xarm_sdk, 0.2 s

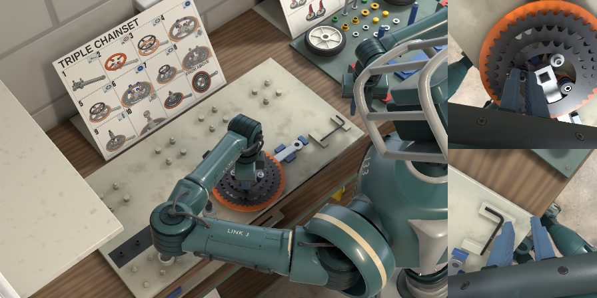R 331 -253 77, 0 -1 -100, -76 -65 0, 23. L 400 109 63, 0 0 -100, 69 -73 0, 9. Base. Camera -178 693 1347, 43 -39 -81, -71 -70 -4
right.set_servo_cartesian([330.6, -252.6, 76.8, 179.8, -0.3, -49.7])
right.set_gripper_position(176)
left.set_servo_cartesian([400.3, 108.5, 62.7, 180.0, -0.1, 43.5])
left.set_gripper_position(67)
base.move(0.0, 0.0, 0.0)

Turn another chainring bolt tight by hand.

right.set_servo_cartesian([330.7, -252.6, 76.7, 179.8, -0.3, -49.7])
left.set_servo_cartesian([401.2, 108.8, 62.8, 180.0, -0.1, 14.0])
left.set_gripper_position(0)
base.move(0.0, 0.2, 0.0)
